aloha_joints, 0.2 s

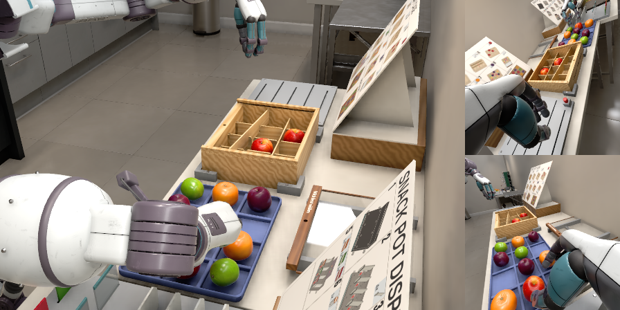R joints 115 42 -65 47 122 -92 -32, 874 -335 889, -46 37 -80, 63 78 0, 32, tips 21 21 153, 21 95 154, 9 54 93. L joints 98 69 -41 96 96 -79 -22, 745 436 960, 0 0 -100, -71 71 0, 16, tips 22 -40 153, 34 -76 155, 9 -76 154. Torso joints 271. Base. Camera 1154 -966 1459, -27 82 -50, 95 31 -1
[1.719, 1.196, -0.708, 1.675, 1.679, -1.385, -0.385, 0.13, 0.022, -0.040, 0.153, 0.034, -0.076, 0.155, 0.009, -0.076, 0.154, 2.006, 0.724, -1.134, 0.822, 2.124, -1.600, -0.561, 0.27, 0.021, 0.021, 0.153, 0.021, 0.095, 0.154, 0.009, 0.054, 0.093, 0.271, 0.000, 0.000, 0.000]

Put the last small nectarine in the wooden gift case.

[1.719, 1.196, -0.708, 1.674, 1.679, -1.385, -0.385, 0.13, 0.022, -0.040, 0.153, 0.034, -0.076, 0.155, 0.009, -0.077, 0.154, 1.999, 0.730, -1.133, 0.839, 2.122, -1.592, -0.557, 0.28, 0.021, 0.020, 0.153, 0.021, 0.096, 0.154, 0.009, 0.055, 0.093, 0.271, 0.000, 0.000, 0.000]
